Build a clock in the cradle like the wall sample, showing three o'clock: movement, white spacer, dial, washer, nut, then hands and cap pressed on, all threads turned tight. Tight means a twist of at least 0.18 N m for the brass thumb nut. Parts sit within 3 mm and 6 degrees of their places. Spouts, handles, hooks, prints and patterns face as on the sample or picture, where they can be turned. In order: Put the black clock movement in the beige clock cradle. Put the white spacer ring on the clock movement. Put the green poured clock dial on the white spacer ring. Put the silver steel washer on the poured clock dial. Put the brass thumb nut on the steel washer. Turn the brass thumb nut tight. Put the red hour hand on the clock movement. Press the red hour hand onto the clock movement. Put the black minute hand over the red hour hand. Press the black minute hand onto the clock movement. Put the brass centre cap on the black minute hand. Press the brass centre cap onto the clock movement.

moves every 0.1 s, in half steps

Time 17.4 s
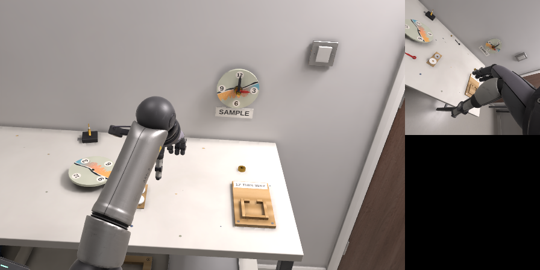C533 R489632426500600500525500597081t513490603i518589604m503590605r489590602e467637350

R497498499
R497496499
R497490499e500492500
R498482501e500482500
R498470501e499468498
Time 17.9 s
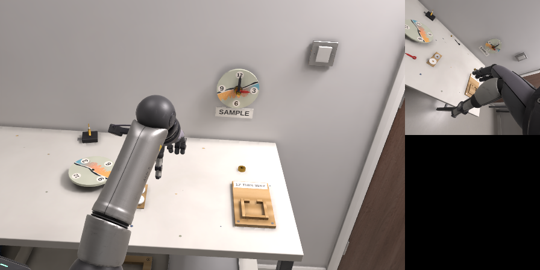C533 R489631426500600500525500597081t513490603i518589604m503590605r489590602e467636350

R497460499e499458498
R497448499e501454502
R497438499e507454510
R498430501e517462526
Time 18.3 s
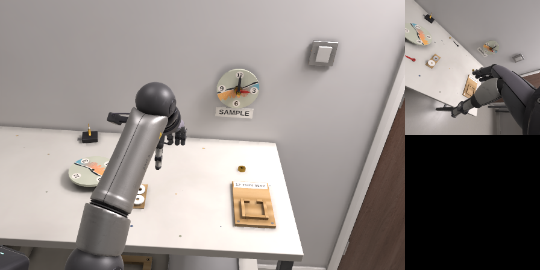C533 R489624426500600500525500597081t513490603i518589604m503590605r489590602e467629350

R498434501e512456517
R498440501e507450510
R497442499e500444500
R497442499e500442500
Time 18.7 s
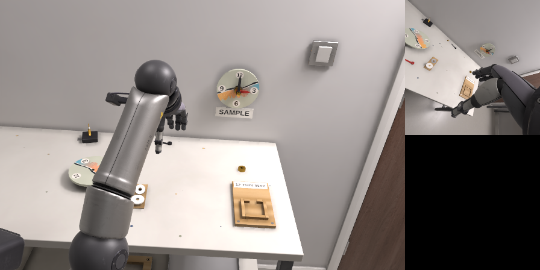C533 R489614426500600500525500597081t513490603i518589604m503590605r489590602e469622353

R498442501e500442500
R498440501e501444504
R498438501e504446505
R497440499e499440498
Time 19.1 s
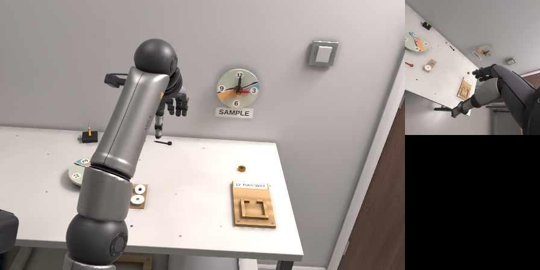C533 R489604426500600500525500597081t513490603i518589604m503590605r489590602e469613353

R497440499e503442501
R497442499e499442498
R497442499e499442498
R498442501e501444502
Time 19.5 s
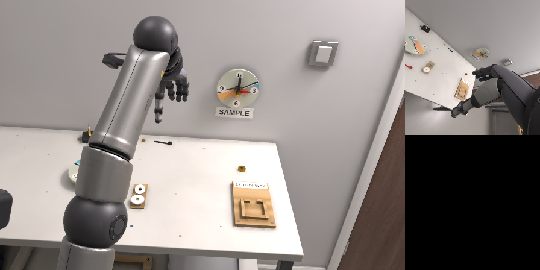C533 R489595426500600500525500597081t513490603i518589604m503590605r489590602e469604353

R498442501e497442499
R497440499e501444504
R497442499e497442499
R497440499e503446501
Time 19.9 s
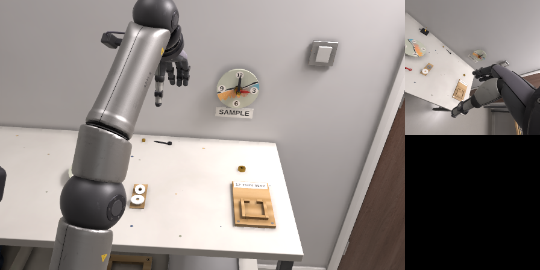C533 R489586426500600500525500597081t513490603i518589604m503590605r489590602e469595353

R497444499e496440495
R498444501e499442496
R498444501e496440495
R497442499e500442500
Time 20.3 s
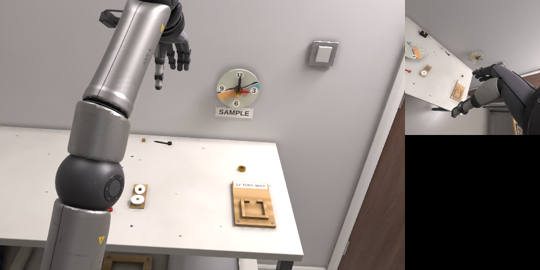C533 R489577426500600500525500597081t513490603i518589604m503590605r489590602e469586353

R497440499e503446503
R497440499e501446502
R497442499e500444500
R498444501e497442497
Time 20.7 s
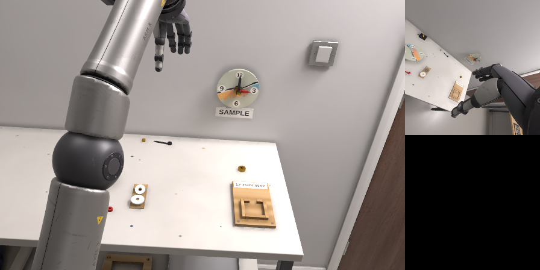C533 R489568426500600500525500597081t513490603i518589604m503590605r489590602e469577353

R497444499e496440495
R497446499e493436490
R497454499e485428478
R496462499e485440480
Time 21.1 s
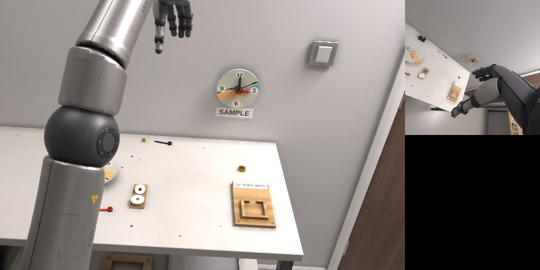C533 R489560426500600500525500597081t513490603i518589604m503590605r489590602e468567352

R496474499e491458486
hold
hold
hold
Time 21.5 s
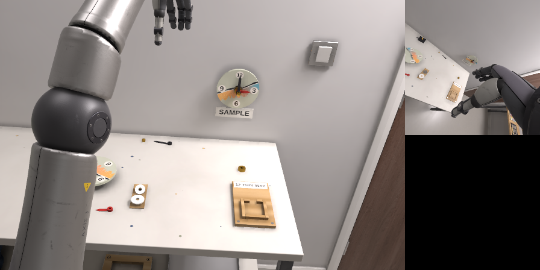C533 R489557426500600500525500597081t513490603i518589604m503590605r489590602e467562350

hold
hold
B501500501
B506503506
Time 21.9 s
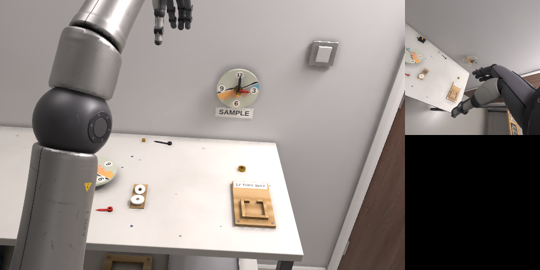C533 R489557426500600500525500597081t513490603i518589604m503590605r489590602e467562350

B515509516
B526515528
B535521539
B543526547
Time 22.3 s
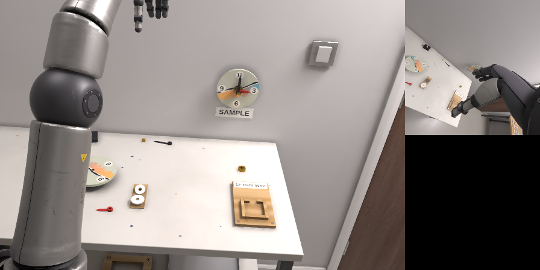C533 R474557445500600500516500599081t513490603i518589604m503590605r489590602e461562364

B550530554
B555533559
B557535563
B557536564
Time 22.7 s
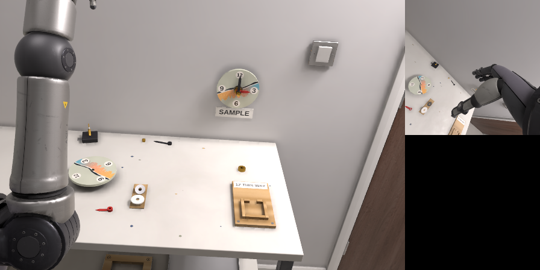C533 R441557479500600500498500600081t513490603i518589604m503590605r489590602e442562395

B556536563
B553534559
B549530554
B542525547
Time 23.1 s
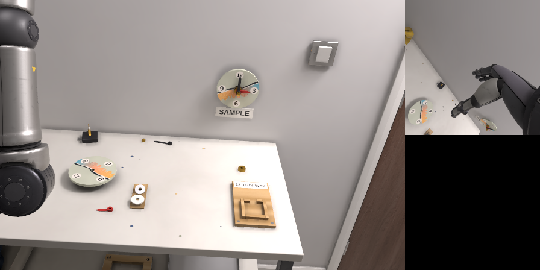C533 R403557505500600500482500598081t513490603i518589604m503590605r489590602e418562424

B534520538
B525515528
B516509517
hold
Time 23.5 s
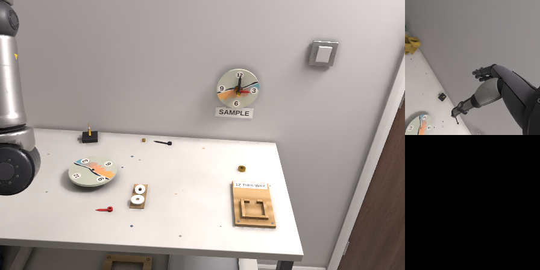C533 R385557514500600500475500597081t513490603i518589604m503590605r489590602e404562436

hold
hold
hold
hold
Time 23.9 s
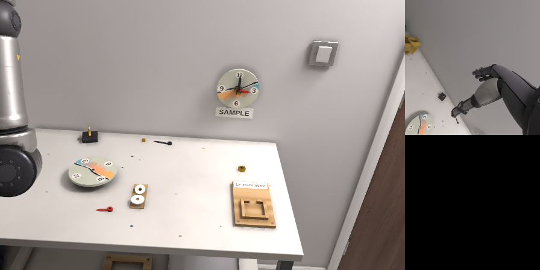C533 R387557513500600500475500597081t513490603i518589604m503590605r489590602e404562436

hold
hold
hold
hold
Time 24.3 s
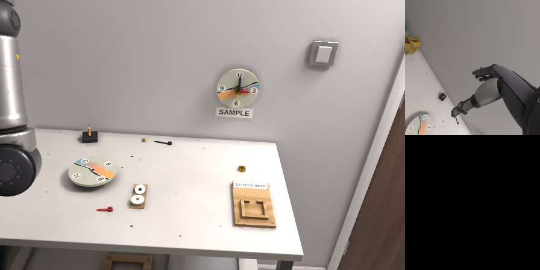C533 R387557513500600500475500597081t513490603i518589604m503590605r489590602e404562436

hold
Ri501500500r500489501
Rm501500500r500467495
Ri502500500m502500500r501449473
Rr502457459
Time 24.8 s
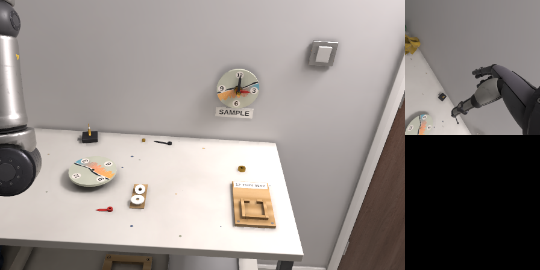C533 R387557513500600500475500597081t513490603i519589604m504590605r490554595e404562436

Rr502479461
Rr501496478
hold
Rt500501501i500497501m500498500r500500497
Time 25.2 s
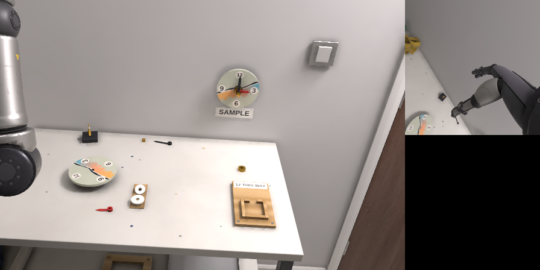C533 R386557513500600500475500597081t513489603i520589604m505590605r492534557e404562436

R501510504t500510501i500492501m500490500
R506528511i500493501m500490500
R513558527t500505501i500495500m500495500
R520590541i500497500m500498500
